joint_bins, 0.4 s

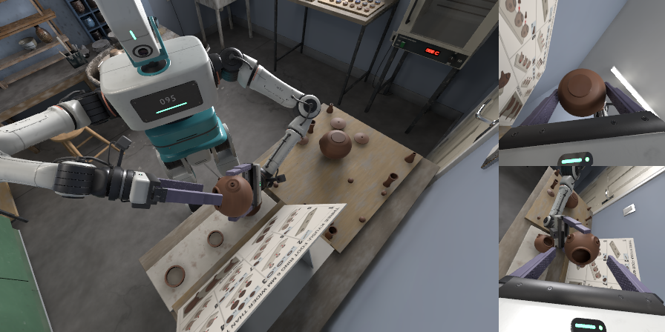R joints 121 41 -107 102 -41 39 -83, 487 21 348, 18 80 -57, 71 30 64, 128. L joints 58 45 -97 101 71 72 -124, 499 80 306, 45 -50 73, -71 30 64, 109. Torso joints 367. Base. Camera 766 70 836, -53 13 -84, 37 93 -9

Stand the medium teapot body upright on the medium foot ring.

119 105 121 123 120 104 136 255 128 128 128 128 128 128 128 197 128 128 128 128
